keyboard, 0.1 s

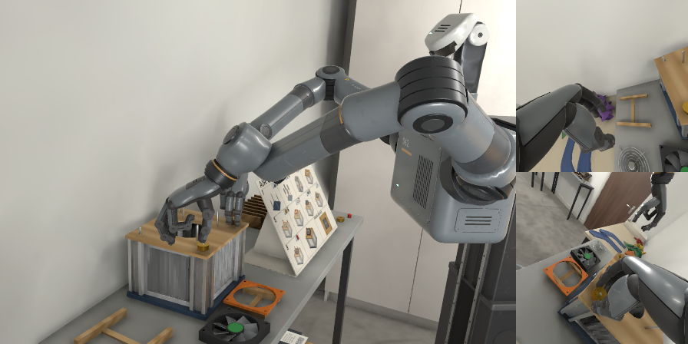R -29 502 1223, -1 100 1, -19 0 -98, 24, tips 17 26 124, 25 68 125, 6 66 126, -13 42 56. L -118 414 896, 0 100 0, 100 0 9, 44, tips 17 -16 124, 26 -77 125, 6 -77 124, -13 -40 67. Base. Camera 697, 2 29 96, 100 -6 0

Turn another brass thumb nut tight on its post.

R> r1 w1 q11 z3 thumb 0 -1 0 index 0 1 0 middle 0 3 0
